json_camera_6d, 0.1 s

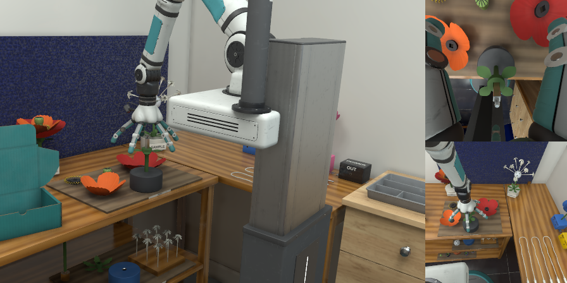R -229 16 1694, -5 96 27, 100 5 0, 158, tips 0 -116 129, 111 -36 130, 69 95 129, -69 95 129, -112 -36 129. Camera 641, 6 -96 -26
{"arm": {"position": [-0.229, 0.016, 1.694], "rotation": [0.015, -0.268, 0.963, 0.999, 0.051, -0.002], "gripper": 0.158, "thumb": [0.000, -0.116, 0.129], "index": [0.111, -0.036, 0.130], "middle": [0.069, 0.095, 0.129], "ring": [-0.069, 0.095, 0.129], "little": [-0.112, -0.036, 0.129]}}

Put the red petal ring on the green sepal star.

{"arm": {"position": [-0.229, 0.016, 1.694], "rotation": [0.015, -0.268, 0.963, 0.999, 0.051, -0.002], "gripper": 0.158, "thumb": [0.000, -0.117, 0.127], "index": [0.112, -0.036, 0.129], "middle": [0.070, 0.096, 0.128], "ring": [-0.070, 0.096, 0.129], "little": [-0.113, -0.037, 0.128]}}
